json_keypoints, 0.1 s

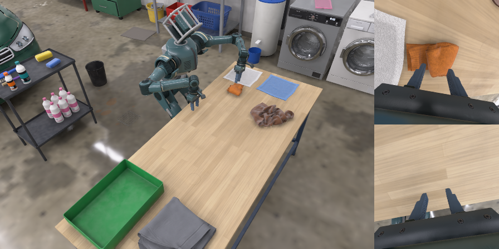R 387 -343 144, 1 0 -100, 0 -100 0, 42. L 445 157 82, 3 -35 -94, 8 -93 35, 49. Base. Camera 1217 -1493 1350, -45 57 -69, 81 58 -4
{"right": {"points": [386.5, -342.8, 263.8, 387.3, -311.6, 143.9, 387.0, -373.6, 143.7]}, "left": {"points": [441.6, 198.9, 194.7, 447.8, 124.5, 94.5, 442.2, 189.3, 70.1]}, "base": [0.0, 0.0, 0.000]}

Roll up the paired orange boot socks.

{"right": {"points": [386.7, -343.0, 264.1, 387.5, -311.7, 144.1, 387.2, -373.8, 144.0]}, "left": {"points": [443.7, 174.1, 201.2, 449.2, 112.9, 91.6, 443.0, 185.5, 76.1]}, "base": [0.0, -0.1, 0.000]}
